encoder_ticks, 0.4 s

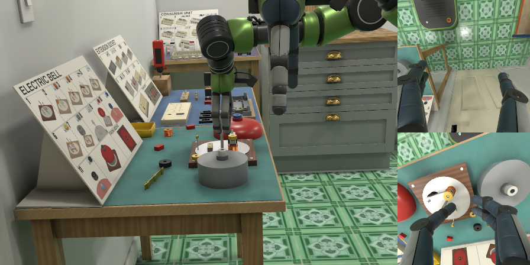R joints -12 8 81 -38 -105 -71, 490 -204 920, 0 0 -100, 22 98 0, 28, tips 0 -23 146, 12 22 146, -12 22 146. L joints 0 -4 129 -43 -110 -120, 411 290 1115, 0 0 -100, 17 98 0, 126, tips 0 75 145, 12 -74 147, -12 -74 147. Torso joints 809. Base. Camera 489 917 1255, 6 -95 -30, -100 -4 -6
1916,2138,2975,1620,859,1244,28,0,-23,146,12,22,146,-12,22,146,2045,2004,3511,1563,795,680,126,0,75,145,12,-74,147,-12,-74,147,809,0,0,2048

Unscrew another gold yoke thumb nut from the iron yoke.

1979,2133,2989,1666,762,1366,29,0,-24,146,12,23,147,-12,22,146,2045,2005,3510,1563,796,680,126,0,75,145,12,-74,147,-12,-74,147,809,0,0,2048
